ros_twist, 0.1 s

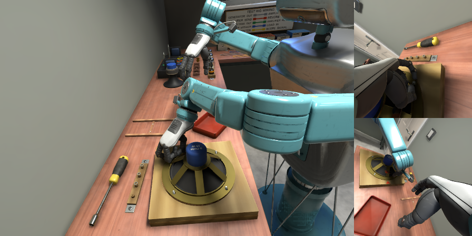R 459 -136 1063, 0 0 -100, 83 56 0, 81, tips 15 -1 124, 21 94 126, 4 95 126. L 581 72 876, 0 0 -100, -76 -65 0, 0, tips 9 -36 106, 28 -57 108, 7 -44 76. Base. Camera 575 529 1310, -3 -85 -53, -99 10 -10

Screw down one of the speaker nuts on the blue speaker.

right_twist: {linear: {x: 0.000, y: 0.000, z: 0.000}, angular: {x: 0.00, y: 0.00, z: 0.00}}
right_gripper: {position: 0.081}
right_thumb: {thumb_x: 0.000, thumb_y: 0.000, thumb_z: 0.000}
right_index: {index_x: 0.000, index_y: 0.000, index_z: 0.000}
right_middle: {middle_x: 0.000, middle_y: 0.000, middle_z: 0.000}
left_twist: {linear: {x: 0.000, y: 0.000, z: 0.000}, angular: {x: 0.00, y: 0.00, z: 0.00}}
left_gripper: {position: 0.006}
left_thumb: {thumb_x: 0.039, thumb_y: 0.009, thumb_z: -0.001}
left_index: {index_x: -0.037, index_y: -0.009, index_z: 0.000}
left_middle: {middle_x: 0.000, middle_y: 0.000, middle_z: 0.000}
cmd_vel: {linear: {x: 0.000, y: 0.000}, angular: {z: 0.00}}
